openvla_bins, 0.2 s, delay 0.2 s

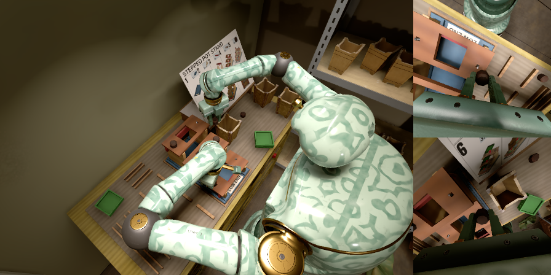R 34 -73 927, 7 58 81, 87 -44 24, 28. L 24 175 859, 3 58 82, -41 75 -52, 28. Base. Camera 1739, -3 -57 -82

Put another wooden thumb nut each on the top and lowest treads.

106 123 129 123 96 82 0 128 129 130 129 127 126 0 128 128 128
